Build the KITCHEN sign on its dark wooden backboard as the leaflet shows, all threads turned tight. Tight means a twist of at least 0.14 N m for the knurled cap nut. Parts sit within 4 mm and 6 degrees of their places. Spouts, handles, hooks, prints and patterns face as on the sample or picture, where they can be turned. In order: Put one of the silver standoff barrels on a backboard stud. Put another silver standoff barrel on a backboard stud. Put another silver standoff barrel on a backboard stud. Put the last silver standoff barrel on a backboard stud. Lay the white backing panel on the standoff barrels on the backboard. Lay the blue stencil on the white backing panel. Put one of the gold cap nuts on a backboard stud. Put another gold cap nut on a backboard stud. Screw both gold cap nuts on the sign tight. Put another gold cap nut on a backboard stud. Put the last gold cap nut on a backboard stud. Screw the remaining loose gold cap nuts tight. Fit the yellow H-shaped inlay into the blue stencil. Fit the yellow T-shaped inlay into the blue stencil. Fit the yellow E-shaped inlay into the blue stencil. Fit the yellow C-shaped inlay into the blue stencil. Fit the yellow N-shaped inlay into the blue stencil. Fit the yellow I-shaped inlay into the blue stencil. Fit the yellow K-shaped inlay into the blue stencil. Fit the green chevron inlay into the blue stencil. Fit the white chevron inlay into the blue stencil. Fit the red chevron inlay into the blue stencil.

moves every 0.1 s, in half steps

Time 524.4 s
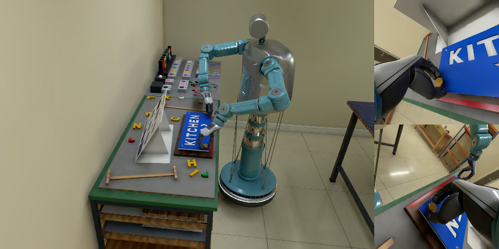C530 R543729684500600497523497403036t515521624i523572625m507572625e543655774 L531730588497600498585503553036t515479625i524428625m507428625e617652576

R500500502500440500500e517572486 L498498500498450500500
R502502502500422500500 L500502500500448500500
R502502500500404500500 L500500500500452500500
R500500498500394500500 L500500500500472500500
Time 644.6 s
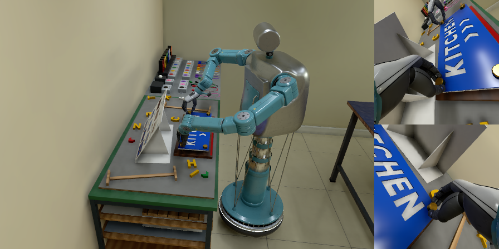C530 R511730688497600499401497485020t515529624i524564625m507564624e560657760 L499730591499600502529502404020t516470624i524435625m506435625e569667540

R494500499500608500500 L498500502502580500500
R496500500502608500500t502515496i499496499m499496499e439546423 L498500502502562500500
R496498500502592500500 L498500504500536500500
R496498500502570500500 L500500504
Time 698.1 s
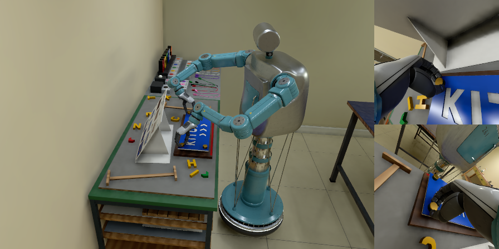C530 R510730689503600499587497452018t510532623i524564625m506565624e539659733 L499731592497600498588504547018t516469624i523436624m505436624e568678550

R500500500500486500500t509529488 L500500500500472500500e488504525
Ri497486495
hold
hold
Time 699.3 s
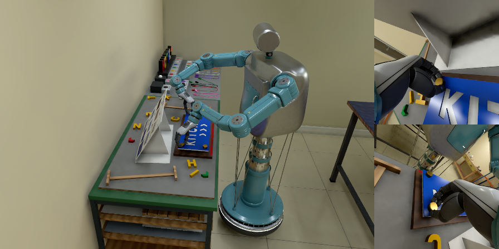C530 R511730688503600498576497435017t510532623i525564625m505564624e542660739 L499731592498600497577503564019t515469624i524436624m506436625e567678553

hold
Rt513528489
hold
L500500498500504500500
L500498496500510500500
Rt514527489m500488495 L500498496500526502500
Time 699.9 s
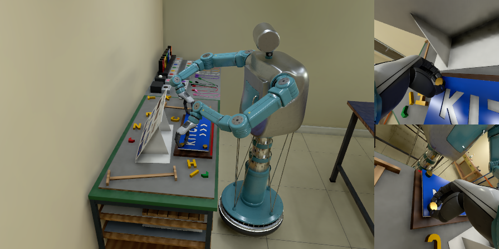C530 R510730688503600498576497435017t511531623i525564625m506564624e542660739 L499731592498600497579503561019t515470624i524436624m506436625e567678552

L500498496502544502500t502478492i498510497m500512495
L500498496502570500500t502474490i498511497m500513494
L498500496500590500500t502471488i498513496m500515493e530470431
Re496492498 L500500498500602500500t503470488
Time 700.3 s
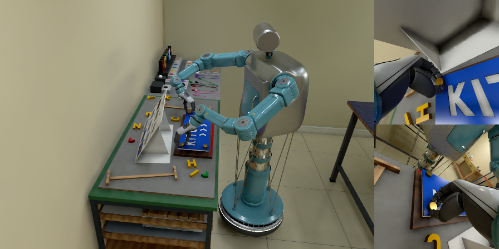C530 R510730688502600498576497435018t512531623i525564625m506563624e542660739 L499731591497600499598503519018t515470624i524437624m506436625e572675541

L500500498500604500500
L500500498502594500500e509452463
L500500498502580500500
Rt513527489m500490496 L500500500502572500500t502471488i497512496
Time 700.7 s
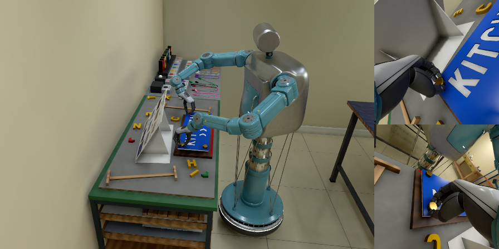C530 R510730688502600498576497435018t513531623i525564625m506563624e542658739 L499731591498600501589503454018t516469624i525437624m506436625e574666533

L498498500500554500500
L498498500500536502500t501476491i498510497m500512495
L500498500500526500500
L500500500500524500500t499473489i498512496m499513494
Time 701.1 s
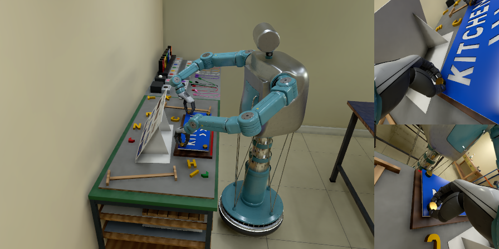C530 R510730688502600498576497435018t513531624i525564625m506563624e542659739 L499730591498600502571503430018t517470624i524436625m506437625e573664533

L500500500500522500500t499470487i498514495m499514493
L500498500500522500500m499514494
L500498500500524500500m500514494
Rt514527489 L498498502500524500500
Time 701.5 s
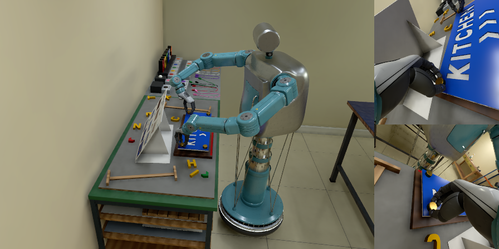C530 R510730688503600498576497435018t513531624i525564625m506563624e542658739 L499731591498600503559503419017t518469624i525436625m505437625e572665535

L498498502500522500500e489500513
L500498502500524500500
L500498500500530502500t496470487
R500500500500500500500 L500500500500498500500
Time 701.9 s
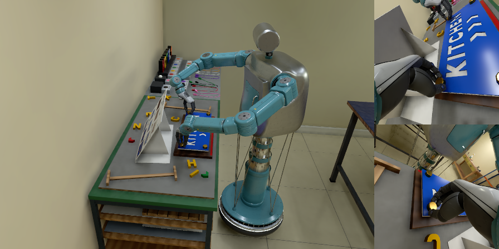C530 R510730688503600498576497435018t515531624i525564625m506563624e542659739 L499731591499600503544504410017t519469624i525436625m505438624e570666538

hold
hold
hold
hold
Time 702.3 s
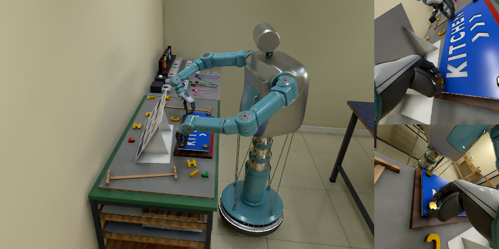C530 R510730688502600498577497436018t516531624i525565625m506563624e542659739 L499731591499600503550503413017t518469624i525436625m505437625e571666537

L500498502498524500500t496471488i497513496
L500498502498546502500
L500498502500550502500t495472488m501513494
L500498502500542500500
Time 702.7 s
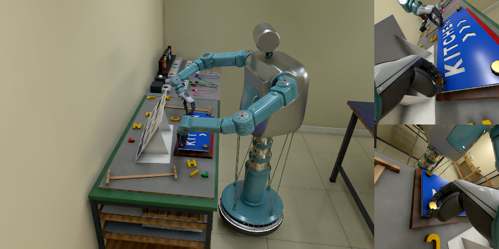C530 R510730688502600498577497436018t517531624i525565625m506562624e542659739 L499731591499600503528503404018t518469624i524436625m505437625e568667542

L500498504500526500500t494473489
Rt509527489i496484494m500492497 Lm500512495
Li498513495m500511495
Lt494474489
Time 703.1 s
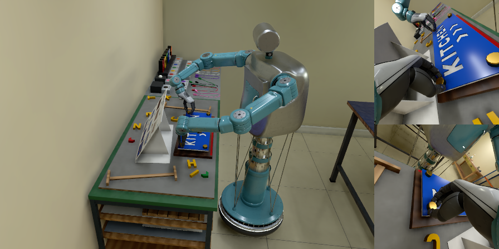C530 R510730688502600498577497436018t517531624i524565625m507563624e542659739 L498731591499600503518503402018t518470624i524435625m506438625e566668545

Lt493474489
L500500500500500500500i498513496
hold
hold
hold
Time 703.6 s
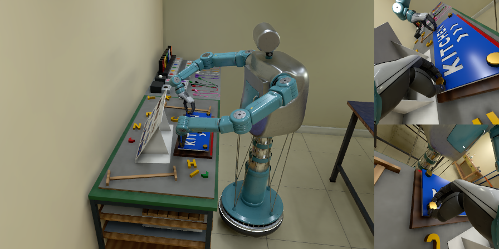C530 R510730688502600498577497436018t517531624i523565625m507563625e542659739 L498731591499600503519504402018t516469624i524435625m506437625e566668545

R502500502502496502500t505517495i498490497m500495498 L502498504496498498500t496484495i499508498m500507498
R502500500505490506500t501503500i500498500m500499500 L505498506494492499500t499497500i500501500m500501500
R502500500502488504500t500499500i500501500m500501500 L505498506496490498500t501501500i500499500m500499500
R502500502500488502500t500499500i500501500m500502500 L504498504498488498500t501501500i500498500m500498500
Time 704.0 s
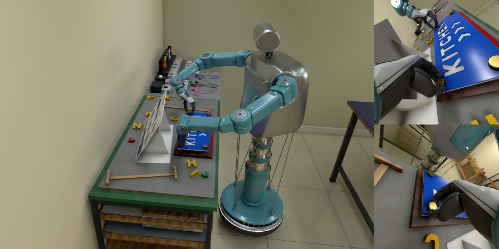C530 R510730688500600500580500439021t517529624i523566626m507563625e541658738 L498730591499600501523501403020t516471624i524435625m506437625e566667544

R500500502500486500500t501499500i500502500m500502500 L502498502500488498500t500501499i500497500m500498500
R500498502500486500500t501498500i500502500m500503500 L502498500500488500500t500501499i500497500m500497500
R500496500500486500500t500492500i500508500m500508500 L502496500500486500500t500506499i500492500m500492499
R500490500500488500500t499491500i500508500m500511500 L502490500500486500500t500509500m500491500
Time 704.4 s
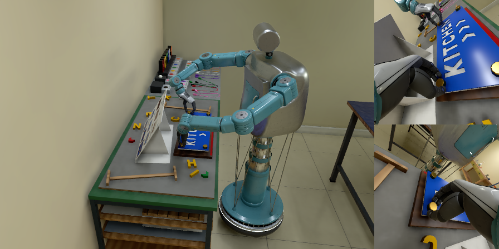C530 R511730688500600500586499448028t517526624i523570626m506568625e540658736 L499730591500600500532500405028t516475624i524430625m506432625e568667541

R500474500500488500500i500505500m500508500 L500476500500486500500t499507500
R500462500500488500500t499497500i500501500m500503500 L500466500500488500500
R500472500500492500500 L500474498500492500500t499500500
L500490500
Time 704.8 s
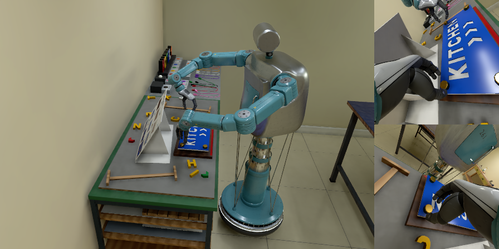C530 R510724688500600500589500455041t516519624i523575626m506575625e540656736 L499724591500600500540500408041t515481624i524425625m506426625e569664538

hold
hold
R502516500500500498500t500501500
R504530500497500494500t500506499i500497499m500498500
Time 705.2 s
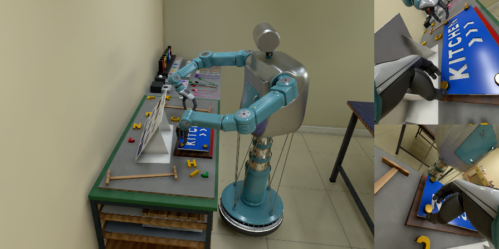C530 R511725688501600500589499455041t516519624i523575626m506575625e540656736 L499724591500600500540500408040t515481624i524425625m506426625e569664538

R502532500t500503500i500497500
R500522500t500503500i500498500m500499500
R500510500t500508499i500496500m500497500
Rt500501500i500499500m500500501
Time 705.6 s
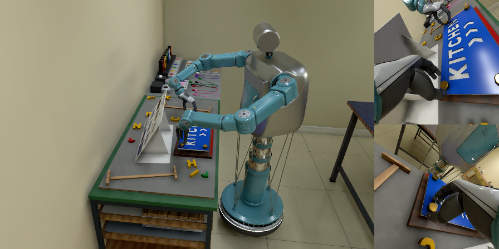C530 R511730688503600498589497455033t516524624i523572625m506573625e539659734 L499724591500600500540500408040t515481624i524425625m506426625e569664538

Rt500505499i500497499m500497499
Rt499496500i500501500m500499500
hold
Rt500497501i500496501m500496501
Rt500498500i500490500m500490500
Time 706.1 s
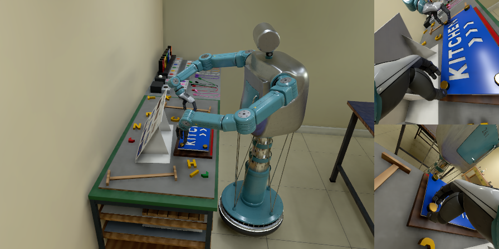C530 R511730688503600498589497455033t515523624i523570625m506570625e539659734 L499724591500600500540500408040t515481624i524425625m506426625e569664538

Rt500504500i500499500m500498500
Rt501517496i499495498m500494497
Rt500504500i500499500m500496500
R500502500500504500500t500497501i501501501m500496501
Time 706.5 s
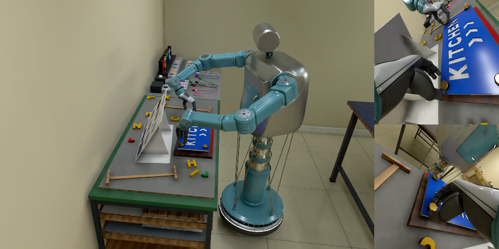C530 R511730688503600498589497455022t515528623i523565625m506564624e539659734 L499724591500600500540500408040t515481624i524425625m506426625e569664538

R502502500500520498500t501505499i500498499m500499499e505494514
R500502502500540500500t502520494i499492497m499494496
R500500502500552500500t502524492i498490497m499493496
R500498500500556500500t504525491i499490497m499491496 L500498500
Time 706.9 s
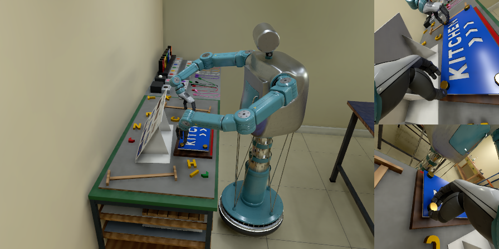C530 R511730688503600498576497435020t513529623i524564625m506564624e542659740 L499724591500600500540500408040t515481624i524425625m506426625e569664538

R502498500500546500500t505526490i498488496m500489495
R500498498498524500500t507528489i498487495m500487494
Rt509528489
R500500498t510528489i498488496
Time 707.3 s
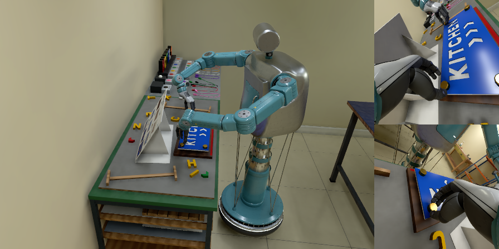C530 R511730688502600497561496421018t510530623i524562624m507563624e546659745 L499724591500600500540500408040t515481624i524425625m506426625e569664538

R500500498500500500500
R500502498500502500500
R500502498500520500500t511528489m499487494
R502502500500536500500
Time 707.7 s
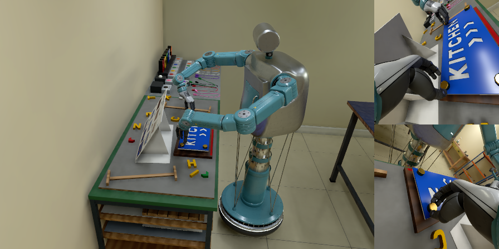C530 R511730688502600497553496415017t511531623i525562624m507563624e547658746 L499724591500600500540500408040t515481624i524425625m506426625e569664538

R502502500500540500500
R502504500500536500500t512526490i497489496m499489495e518490524
R500504500500522500500t513521492i497493497m499491496
Rt514516495i498496498m499493497
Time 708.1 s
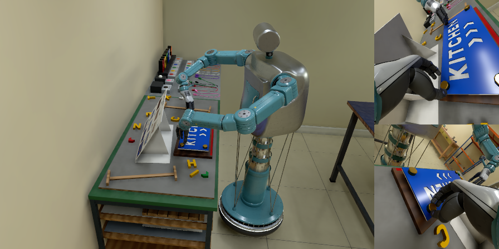C530 R511729688501600497536496407014t510532622i524561624m506562624e550657751 L499724591500600500540500408040t515481624i524425625m506426625e569664538

Rt514510497i499498499m500495498
Rt511504499i499500500m500498499
Rt508500501i499502501m500500501
R504504500500496500500t502500500i500501500m499500500
R504504500500486500500t498501500i500499500m499500500
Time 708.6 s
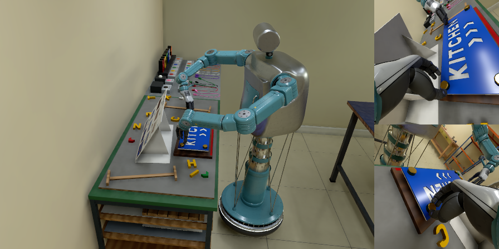C530 R511729688501600496536496407018t513530623i523563624m506562624e550657751 L499724591500600500540500408040t515481624i524425625m506426625e569664538

R502504500500478500500t498501499i501500499m500501499
R502504500502476498500t498500500i500501500m501502500
R502504500502478500500t499499500i500502500m501503500
R500506500500482500500t499498499i500503500m500504500
